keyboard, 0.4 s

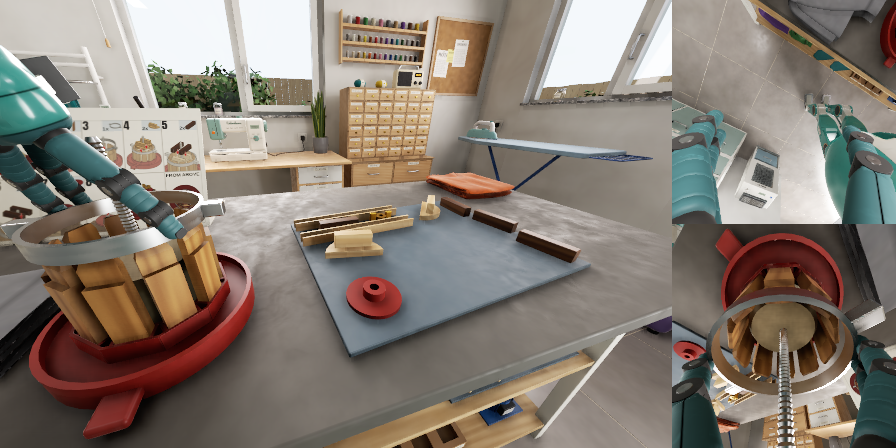R -234 98 218, 11 95 31, -94 0 33, 126, tips 0 -82 141, 12 78 144, -12 80 143. L -402 -110 -232, 0 100 0, 74 0 67, 126, tips 0 75 145, 12 -74 147, -12 -74 147. Base. Head -42 26. Camera 1070, 0 44 90, 100 0 0

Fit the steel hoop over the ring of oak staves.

R> f24
